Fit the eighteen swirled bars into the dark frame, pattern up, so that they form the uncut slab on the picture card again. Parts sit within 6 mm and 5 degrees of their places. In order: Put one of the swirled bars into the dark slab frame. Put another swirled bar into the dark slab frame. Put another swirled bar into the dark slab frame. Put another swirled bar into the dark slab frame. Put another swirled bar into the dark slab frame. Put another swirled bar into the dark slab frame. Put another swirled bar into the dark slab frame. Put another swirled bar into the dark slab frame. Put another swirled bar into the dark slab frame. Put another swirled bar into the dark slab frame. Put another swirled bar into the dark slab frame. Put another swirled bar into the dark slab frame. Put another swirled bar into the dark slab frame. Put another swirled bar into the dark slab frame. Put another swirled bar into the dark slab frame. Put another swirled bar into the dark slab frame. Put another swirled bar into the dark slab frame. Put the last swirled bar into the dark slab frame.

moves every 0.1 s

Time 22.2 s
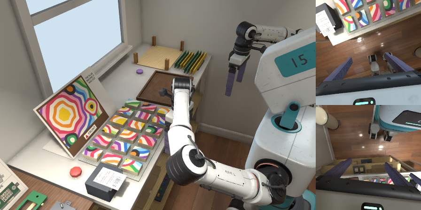C538 R586656494500600500444500417128e653609521 L520681432500600500556500583128e519625357

hold
B504500500
B513500500
B525500501
B538500502
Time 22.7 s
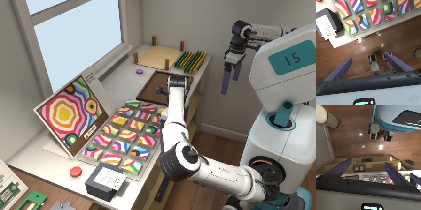C538 R580655498500600500444500417128e648609524 L514681435500600500556500583128e514625360

B548500502
B556500502
B560500502
B562500502
B562500502
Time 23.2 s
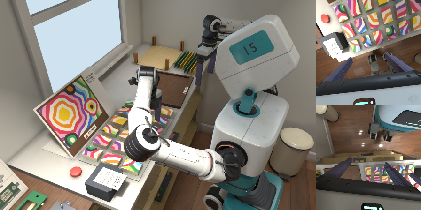C538 R553656515500600500445500416128e622609541 L487681452500600500555500583128e489625376

B559500502
B552500502
B543500502
B533500501
B522500501
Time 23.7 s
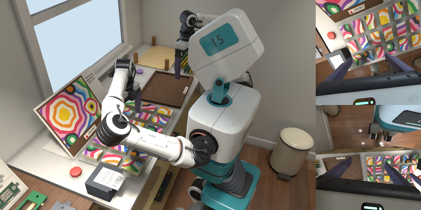C538 R531656529500600500446500416128e599609556 L466681465500600500555500584128e467625390

B509500501
B501500507
B499500519
B500500534
L498501499 B500500547
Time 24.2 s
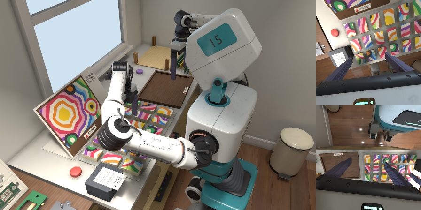C538 R525656526500600500452500412128e591609558 L465681458500600500548500588128e469625386

R499500499 B500500558
B501500565
R499500499 B501500570
B500500572
B500500570
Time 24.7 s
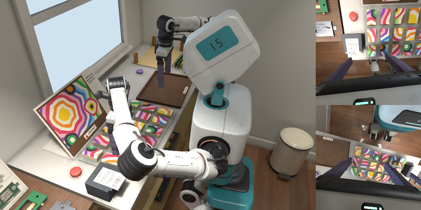C538 R506656510500600500476500403128e562609559 L465681429500600500524500597128e487625361

B500500564
B500500556
R500500501 B500500546
B500500533
B500500518
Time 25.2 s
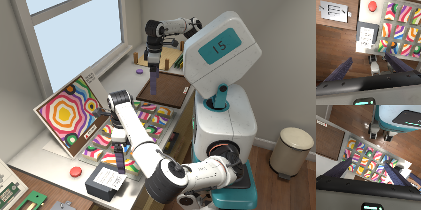C538 R496656497500600500494500400128e541609554 L470681410500600500507500600128e506625346

L500500501
R501500502 L500500502
hold
R500500500
hold
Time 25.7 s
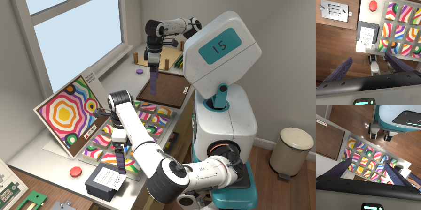C538 R496656497500600500494500400128e540609554 L470681410500600500507500600128e506625345

hold
hold
R498508505500506500466 L499501492
R494518510500513500500 L497503482
R490530517500523499500 L495505470
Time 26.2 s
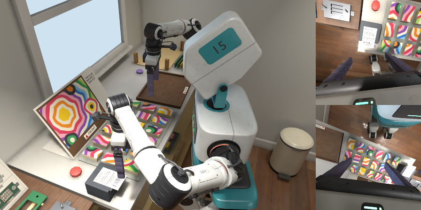C538 R494661500500600500480500402128e540611556 L469682405500600500507500600128e508626343

R486541525500532499500 L493506459
R481552533499539499500e499526524 L491507448e519517470
R477558540499544500500e496536529 L491508442e522518470
R474561546499546500500e496542529 L492507446e520518475
R471559551499547499500e498542525 L493507454e516515482
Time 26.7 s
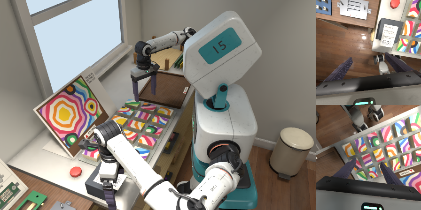C538 R482691521502600497416500446094e539627569 L465686377500600501507499600128e518636328

R470548553499547500500e499538519 L494505466
R470535553500546500500e500530514 L496503478
R471527549500542501500e499525510 L498501489
R474524544500536501500
R478525537500528501500
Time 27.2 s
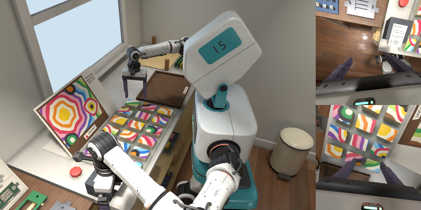C538 R467709547500600495402501521094e538642576 L464687369500600500506500600128e521639324

R482526529500519501500e496516503
R488521520500511501500
R492514512500505501500
R496506505
R498502501
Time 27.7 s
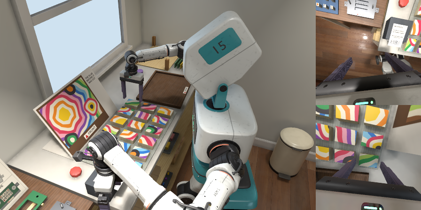C538 R462718555498600494406501535094e536648577 L464687369500600500506500600128e521639324

hold
hold
R500506499
R500512499499499501500
R501515500
R501515500
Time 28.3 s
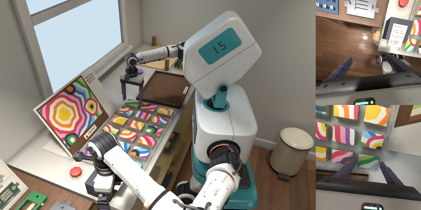C538 R462722555497600494406500534094e536649578 L464687369500600500506500600128e521639324

R500512500
R500508500500500500460
R500503500500500500460
R500500500500500500460
hold
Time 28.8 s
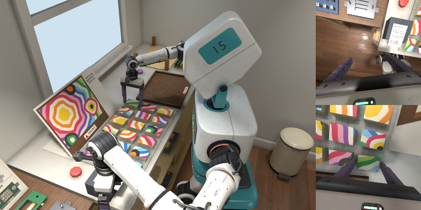C538 R462726555498600494406500534086e536650578 L464687369500600500506500600128e521639324

R500500500500500500460
R500500500500500500490
R500500500500500500490
R500500500500500500490
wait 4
R500494500
R500488500
R500481501
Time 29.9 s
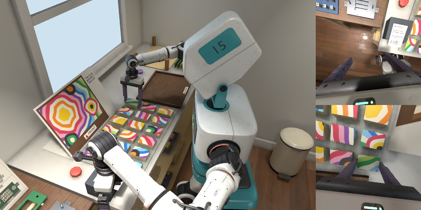C538 R462724555498600494406500534081e536650578 L464687369500600500506500600128e521639324

R502477504500501500500
R505479511500505500500
R509485518501512500500
R512492527501522500500
R515497533500530500500
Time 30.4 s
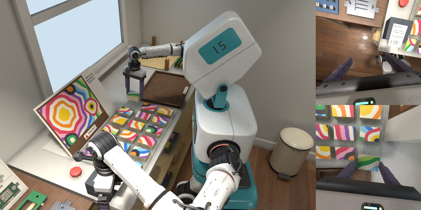C538 R466715562496600495414499551081e542650580 L464687369500600500506500600128e521639324

R518500538500537500500e523508508
R519500540500542499500e524509507
R519499541500544499500e522511506
R519500541500544500500e519511505
R519500541501544500500
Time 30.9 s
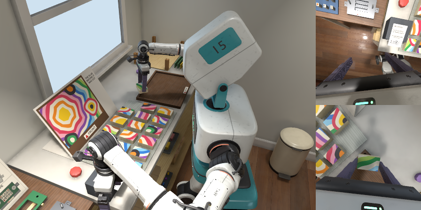C538 R476715584494600498475500597081e554656584 L464687369500600500506500600128e521639324

R519499541501544499500
R519499541501544499500
R519500541501544500500
R520500541501544500500
R520500541500544500500
